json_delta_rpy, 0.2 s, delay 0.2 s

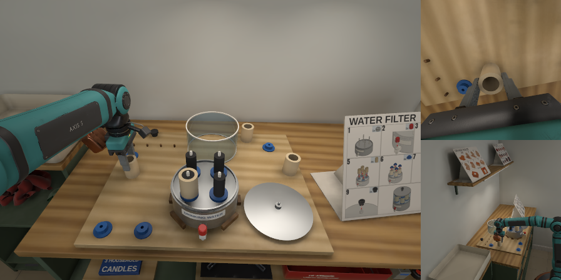R 643 -192 75, 0 0 -100, -97 26 0, 46. Camera 65 -326 573, 77 -19 -61, -23 -97 1

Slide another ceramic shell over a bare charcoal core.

{"arm": {"position": {"x": -16.0, "y": -25.5, "z": 31.6}, "rotation": {"roll": 0.0, "pitch": -0.2, "yaw": -4.2}, "grip": 0.33}}
